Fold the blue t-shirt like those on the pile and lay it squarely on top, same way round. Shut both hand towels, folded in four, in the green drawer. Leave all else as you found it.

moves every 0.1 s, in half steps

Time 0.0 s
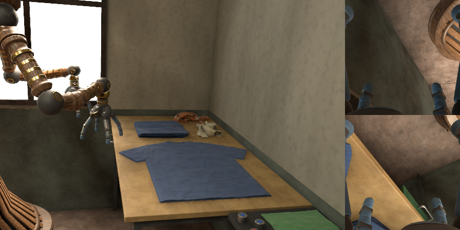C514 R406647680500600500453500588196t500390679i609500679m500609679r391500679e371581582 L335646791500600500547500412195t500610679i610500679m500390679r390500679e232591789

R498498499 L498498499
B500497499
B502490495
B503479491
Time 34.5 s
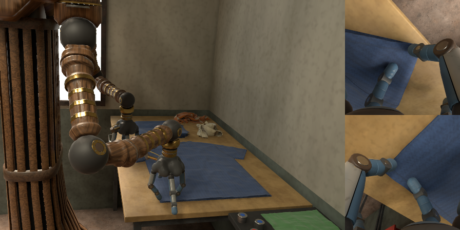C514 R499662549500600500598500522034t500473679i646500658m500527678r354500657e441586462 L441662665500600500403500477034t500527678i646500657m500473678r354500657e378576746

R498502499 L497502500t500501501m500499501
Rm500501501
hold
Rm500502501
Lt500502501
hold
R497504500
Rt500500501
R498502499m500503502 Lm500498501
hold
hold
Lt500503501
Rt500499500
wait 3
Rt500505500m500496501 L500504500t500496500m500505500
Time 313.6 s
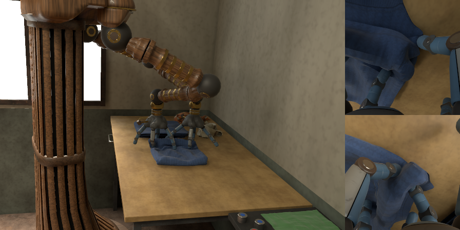C514 R480658685500600500519500598008t500484675i616500677m500512674r384500677e537555605 L532658695498600491520509598075t500548679i646500658m500453679r354500657e461547764

L498498503
hold
hold
L497500500
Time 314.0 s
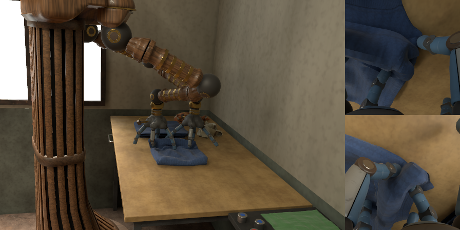C514 R480658685500600500519500598008t500484675i616500677m500512674r384500677e537555605 L532658696498600491520509598075t500548679i646500658m500453679r354500657e460547764

L496500502
hold
L499498502
L499498502
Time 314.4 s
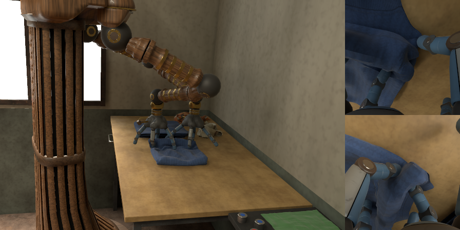C514 R480658685500600500519500598008t500484675i616500677m500512674r384500677e537555605 L532658696498600491520509598075t500548679i646500658m500453679r354500657e460547764

hold
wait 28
L496496499
L493494500
L490492500
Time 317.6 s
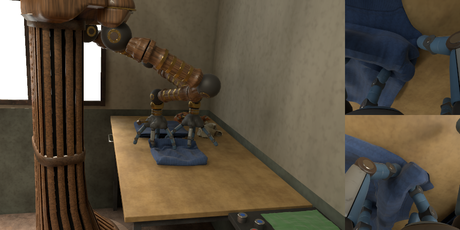C514 R480658685500600500519500598008t500484675i616500677m500512674r384500677e537555605 L531658696498600491520509598075t500548679i646500658m500453679r354500657e460546765

L488492499
L488496499
L488498499
L488500499
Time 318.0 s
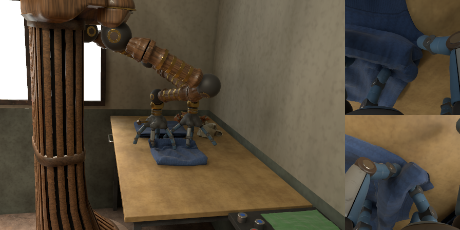C514 R480658685500600500519500598008t500484675i616500677m500512674r384500677e537555605 L529657696498600491520509598075t500548679i646500658m500453679r354500657e459546766

L487500501
L488502499
L491502499
L496504499
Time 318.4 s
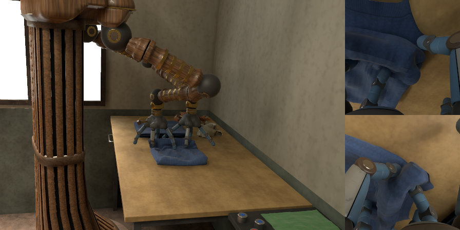C514 R480658685500600500519500598008t500484675i616500677m500512674r384500677e537555605 L527658696498600491520509598075t500548679i646500658m500453679r354500657e458547767

L497506500
L496508499
L497508500
hold
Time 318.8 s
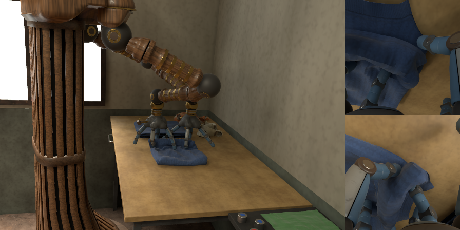C514 R480658685500600500519500598008t500484675i616500677m500512674r384500677e537555605 L527660696498600491520509598075t500548679i646500658m500453679r354500657e458548767

L498500499
hold
Lm499500499
Rm500491495
L497500500
L497502500
Rt500507497 L498504499
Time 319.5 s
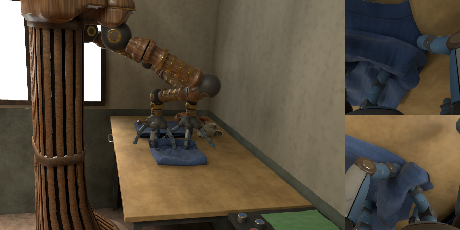C514 R480658685500600500519500598008t500484675i616500677m500511674r384500677e537555605 L527660696498600491520509598075t500548679i646500658m500453678r354500657e458548767

L498502499
L498502499m500500501
hold
Rt500507496m500490495 L497502500
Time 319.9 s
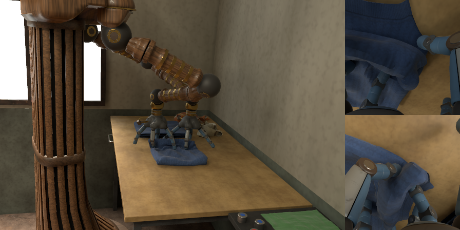C514 R480658685500600500519500598008t500485676i616500677m500512674r384500677e537555605 L527661696498600491520509598075t500547679i646500658m500453679r354500657e458548766

L497502500
L498504499
Rt500508496 Lm500499500
L497504498
Rm500490494
hold
Rm500489494
hold
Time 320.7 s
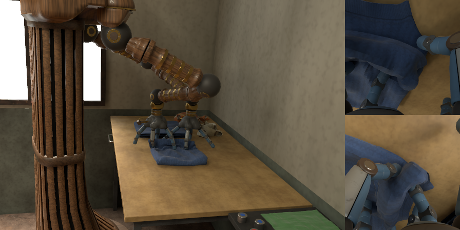C514 R480658685500600500519500598008t500485676i616500677m500512675r384500677e537555605 L527661696498600492520509598074t500547679i646500658m500453679r354500657e458549766

hold
hold
L497506498m500499501
Lt500501500
hold
hold
Lt500501501
hold
Lm499499501
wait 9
Lm499499500
hold
hold
hold
Lt500502501
hold
hold
hold
hold
Lm499498501
Lt500501501m499499501
Lt500495500m500504500
L498504496m500505500
Lt500495500m500505500
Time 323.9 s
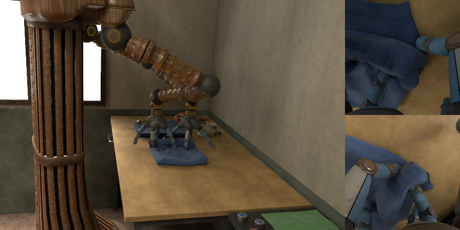C514 R480658685500600500519500598008t500485676i616500677m500512675r384500677e537555605 L527661696498600492520508598069t500544679i646500658m500455679r354500657e458549766

L498504496t500495500m500505500
L498504496t500495500m500505500
L498504496t500495500m499505500
L498504496t500495500m499505500
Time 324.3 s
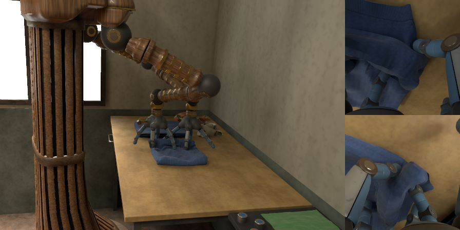C514 R480658685500600500519500598008t500485676i616500677m500512675r384500677e537555605 L528661695498600491520509598060t500538679i646500658m501458679r354500657e458549765

L498504496t500496500m499505500
L498504496t500496500m499505500
L500504497t500496500m499505500
L500504497t500496500m499505500
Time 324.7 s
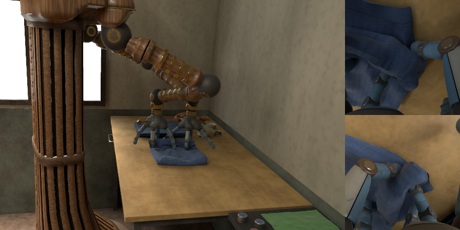C514 R480658685500600500519500598008t500485676i616500677m500512675r384500677e537555605 L528661694498600491520509598051t500533679i646500658m501462679r354500657e458549765

L500504497t500496500m499505500
L500504497t500496500m499500500
L500504497t500496500
L500504497t500495500
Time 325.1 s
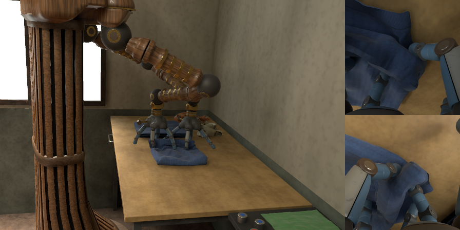C514 R480658685500600500519500598008t500485676i616500677m500512675r384500677e537555605 L528661694498600491520510598045t500529679i646500658m502464679r354500657e459549765

L498504496t500495500
L498504496t500495500
Lt500495500
Lt500495500
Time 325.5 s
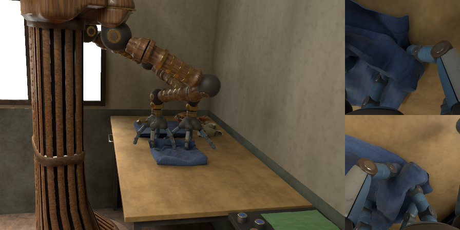C514 R480658685500600500519500598008t500485676i616500677m500512675r384500677e537555605 L528661693498600491520509598039t500523679i646500658m502465678r354500657e459549764

Lt500495500
L498504499t500495500
Lt500494500
Lt500494500
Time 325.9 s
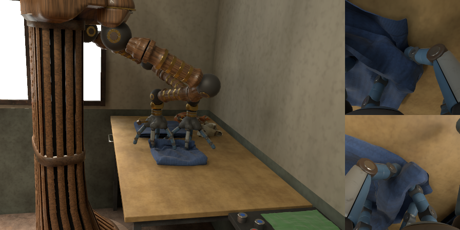C514 R480658685500600500519500598008t500485676i616500677m500512675r384500677e537555605 L528661693498600491520509598034t500518679i646500658m502465678r354500657e459549764

Lt500494499
Lt500493499
Lt500494499
L498504499t500494500
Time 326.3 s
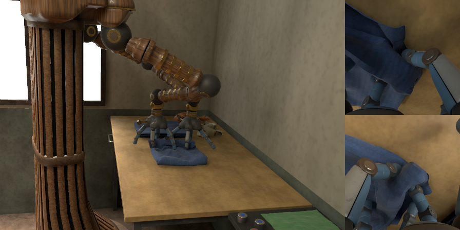C514 R480658685500600500519500598008t500485676i616500677m500512675r384500677e537555605 L528661693498600491520509598027t500511679i646500658m502465678r354500657e459550764

Lt500494500
Lt500494500
Lt500493500
Lt500493496i498500502m498507498r503500502
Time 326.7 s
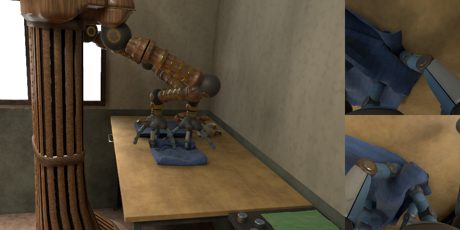C514 R480658685500600500519500598008t500485676i616500677m500512675r384500677e537555605 L528661693498600491520509598022t500506681i646500658m502464678r354500657e459549764

Lt500489492i493500506m498515495r507500506
Lt500487489m499520492r508500506
Lt500489492i492500506r508500506
Lt500492495i492500506r508500506
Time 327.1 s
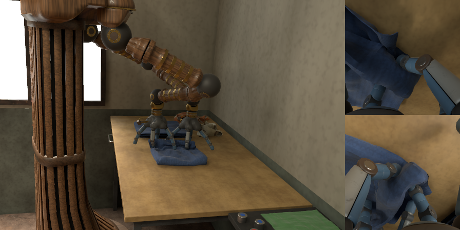C514 R480658685500600500519500598008t500485676i616500677m500512675r384500677e537555605 L528662693498600491520509598007t500498675i639500664m501471676r362500664e459550764

Li492500506r508500505
L497502500i492500505r508500505
Li492500505r508500505
Li492500505r508500505
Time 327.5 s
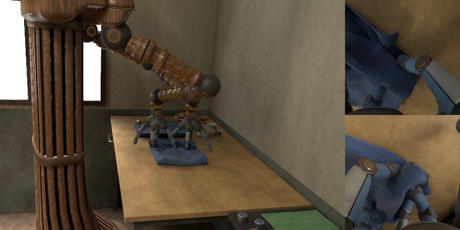C514 R480658685500600500519500598008t500485676i616500677m500512675r384500677e537555605 L528662693498600491520509598007t500498675i629500670m501472676r371500670e459550764

L500502500i492500505r508500504
Li492500504r508500504
Li495500502r507500504
Li497500501r505500503
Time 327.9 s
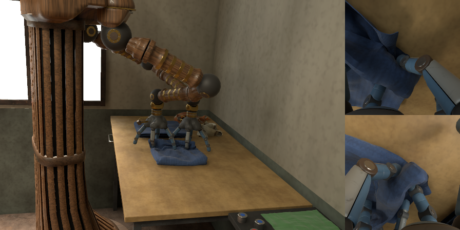C514 R480658685500600500519500598008t500485676i616500677m500512675r384500677e537555605 L528662693498600491520509598007t500498675i620500675m501472676r380500675e459550764

Li496500501r504500502
L499500502i496500502
L499498502
L500496500
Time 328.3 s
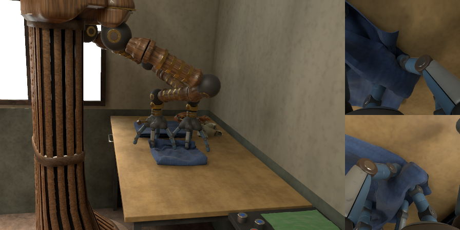C514 R480658685500600500519500598008t500485676i616500677m500512675r384500677e537555605 L528661693498600491520509598007t500498675i616500677m501472676r384500677e459550764

L498492499
L498490499
R497496500 L500488500
R498492499 L500484500
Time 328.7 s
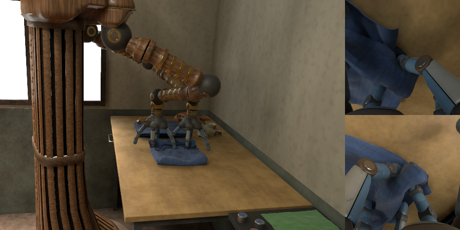C514 R480658685500600500519500598008t500485676i616500677m500512675r384500677e537555605 L528659693498600491520509598006t500498675i616500677m501472676r384500677e459549764

R498486499 L500482500
R497482498 L500480500
R498478496 L501478498
R500476497 L501474498
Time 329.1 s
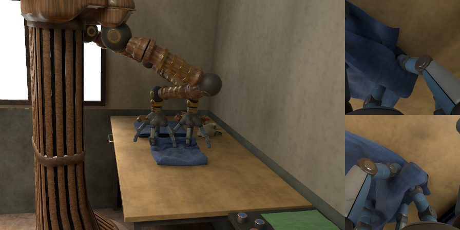C514 R480654684500600500519500598008t500484676i616500677m500511675r384500677e538553604 L529655693498600491520509598006t500498675i616500677m501472676r384500677e459547765

R498474499 L498472499
R500472497 L500472500
R500472497 L501472498e506484502
R500472497e508482503 L501472498e506482502
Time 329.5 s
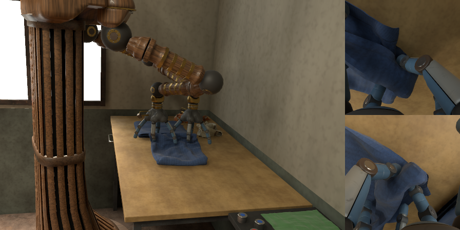C514 R480648684500600500519500598008t500484676i616500677m500511675r384500677e539551603 L529649693498600491520509598006t500498675i616500677m501472676r384500677e460544767

R500474497e507482500 L501472498
R498474499e506484499 L501472498
R497474498 L500472500
R498478496 L500474500
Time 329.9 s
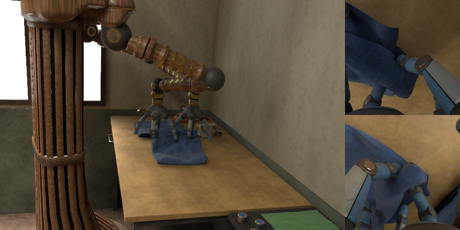C514 R480643683500600500519500598008t500484676i616500677m500511675r384500677e540547603 L530644693498600491520509598006t500498675i616500677m501472676r384500677e460540768

R498484499 L500480500
hold
R497496500 L498496499
Rt500509495
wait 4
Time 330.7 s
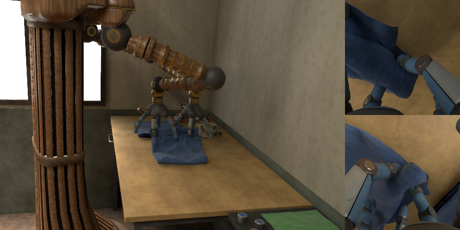C514 R480641683500600500519500598008t500485676i616500677m500511675r384500677e541546603 L530642693498600491520509598006t500498675i616500677m501472676r384500677e461539768

hold
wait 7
R498490496 L499486502501500498500
R498480496500502500500 L499474502
R498474496 L500470500503502500500
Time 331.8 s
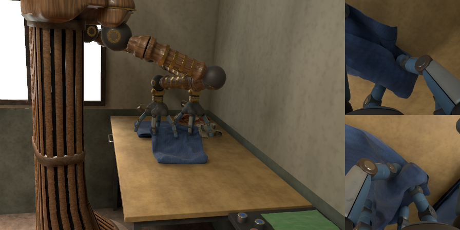C514 R480638683500600500520500598008t500485676i616500677m500512675r384500677e541545602 L530638693498600492520508598006t500498675i616500677m501472676r384500677e460538769

R498474496 L499470502506502499500
R498472496498502499500 L499468502504502498500
R498470496 L499468502503502500500e507478500
R497472498500502500500 L500468503503502500500e510478497
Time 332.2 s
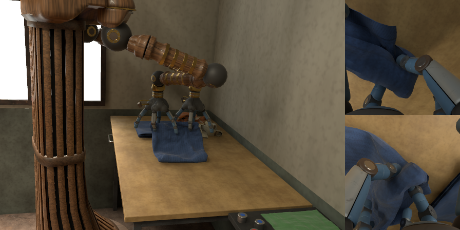C514 R480632682500600500521500598008t500485676i616500677m500511675r384500677e542543601 L531632693499600495522505598006t500498675i616500677m501472676r384500677e462533769

R497472498 L500466503504502498500e508476499
R497468498500502500500 L499466502504502498500
R497468498e506478502 L497466500504504501500
R497468498500502500500 L498466503504502501500
